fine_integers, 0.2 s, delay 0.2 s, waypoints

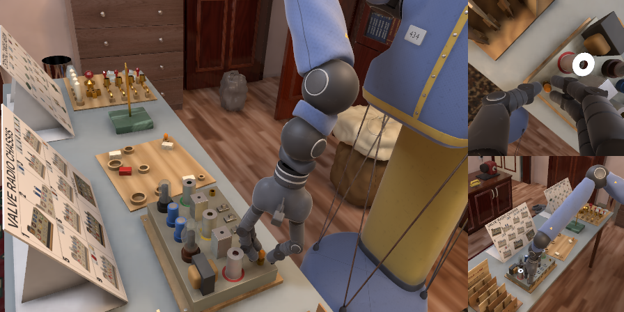R 761 213 87, 15 0 -99, 68 -72 10, 13, tips 0 -19 176, 15 17 178, -15 17 178. Base. Camera 1089 616 651, -42 -72 -55, -89 46 8
76087,21285,8690,28564,11478,2205,1343,0,-1875,17636,1517,1704,17797,-1517,1734,17819,0,0,0

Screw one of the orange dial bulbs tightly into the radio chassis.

76063,21361,8772,28575,11443,2201,129,0,-1253,17638,1517,1011,17807,-1517,959,17826,-1,2,-3
